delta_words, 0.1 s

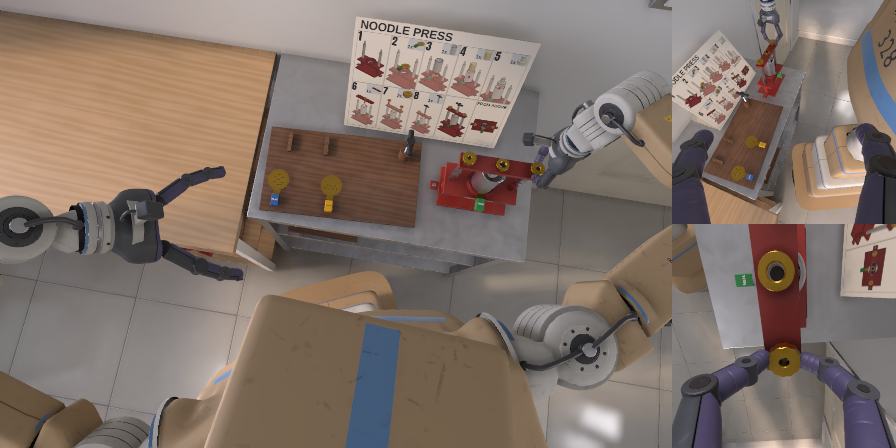R 438 907 301, 0 100 0, 28 0 96, 23, tips 0 -19 145, 0 20 146. L -158 591 118, 75 64 17, 21 1 -98, 126, tips 0 75 146, 0 -74 147. Base. Camera 1921, 0 98 19, 100 0 0

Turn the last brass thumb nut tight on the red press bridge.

R left 1 away 1 cw 7 close 16t500526488i500462480 L left 1 tipaway 0 B500500500
